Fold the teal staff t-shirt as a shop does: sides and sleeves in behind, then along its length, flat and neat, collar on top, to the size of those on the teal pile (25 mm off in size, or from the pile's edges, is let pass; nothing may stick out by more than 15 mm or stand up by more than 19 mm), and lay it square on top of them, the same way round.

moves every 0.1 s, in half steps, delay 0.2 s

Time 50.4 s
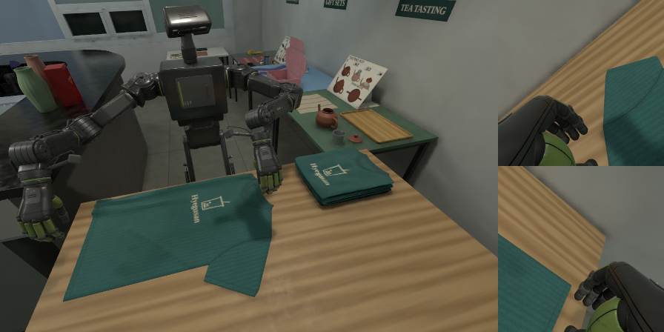C539 R361630348500600500526500403034t515522624i521571625m504571625r488572622l472574609e335601442 L506630386500600500474500597034t515478624i521429625m504429625r487428622l472426609e539588477

R500494502e487466504
Re492468499
Re492468501
Re494470501
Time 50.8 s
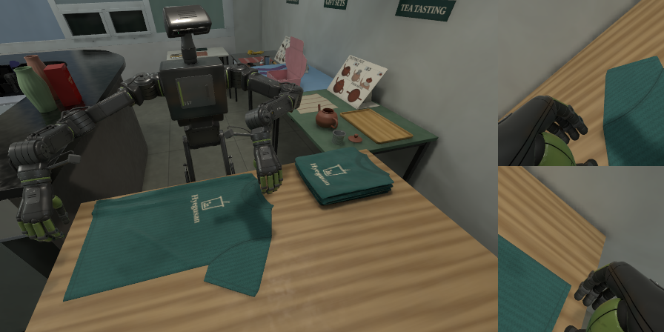C539 R360630348500600500526500403034t515522624i521571625m504571625r488572622l472574609e331594443 L506630386500600500474500597034t515478624i521429625m504429625r487428622l472426609e539588477

Re496470501
Re498466498
Re498466500
R503496504e498470498
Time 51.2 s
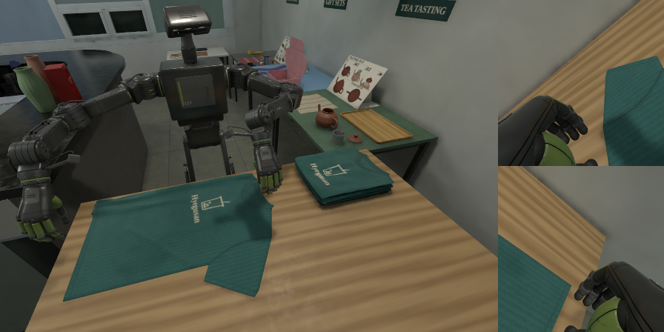C539 R361630348500600500526500403034t515522624i521571625m504571625r488572622l472574609e330586443 L506630386500600500474500597034t515478624i521429625m504429625r487428622l472426609e539588477

Re500468500
Re502468500
R500498502e506460499 Le497502496
R500496502498500500500e506448499
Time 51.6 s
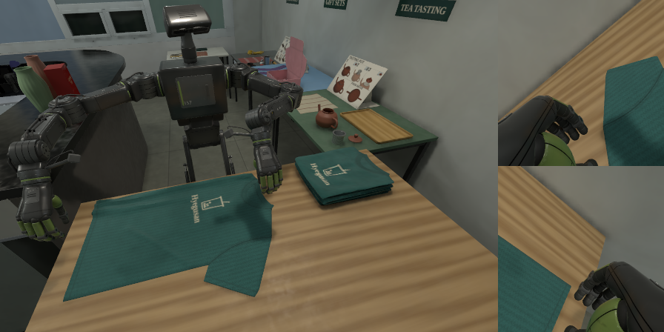C539 R361630348500600500526500403034t515522624i521571625m504571625r488572622l472574609e329583443 L506630386500600500474500597034t515478624i521429625m504429625r487428622l472426609e539588477

Re506468497
hold
hold
hold
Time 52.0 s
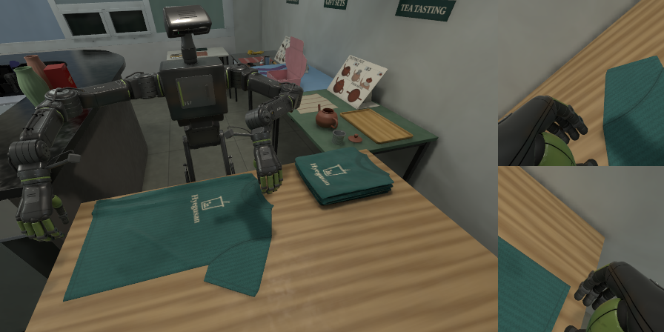C539 R361629348500600499526499403034t515522624i521571625m504571625r488572622l472574609e330575443 L506630386500600500474500597034t515478624i521429625m504429625r487428622l472426609e540588477

hold
hold
R501496508 L501498506 B501500500
R500496510 L500498510 B503500500
R498498513 L499498514 B506500500
